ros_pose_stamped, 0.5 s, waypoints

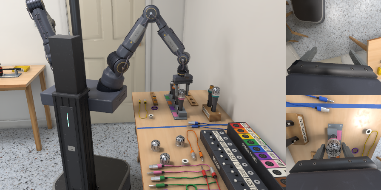R 138 -581 147, 0 0 -100, -44 90 0, 55. L 337 427 288, 0 0 -100, 0 100 0, 110. Base. Camera -1307 -731 734, 89 24 -38, 27 -96 0
right_pose: {position: {x: 0.1376, y: -0.5813, z: 0.1467}, orientation: {x: 0.227, y: -0.974, z: 0.000, w: 0.001}}
right_gripper: {position: 0.0550}
left_pose: {position: {x: 0.3370, y: 0.4268, z: 0.2877}, orientation: {x: 0.000, y: -1.000, z: 0.000, w: 0.001}}
left_gripper: {position: 0.1100}
base: {forward: 0.0000, left: 0.0000, turn_left: 0.000}

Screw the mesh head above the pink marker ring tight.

right_pose: {position: {x: 0.1377, y: -0.5814, z: 0.1463}, orientation: {x: 0.592, y: -0.806, z: -0.001, w: 0.000}}
left_pose: {position: {x: 0.3370, y: 0.4269, z: 0.2877}, orientation: {x: 0.000, y: -1.000, z: 0.000, w: 0.000}}
base: {forward: -0.0001, left: -0.0001, turn_left: 0.000}
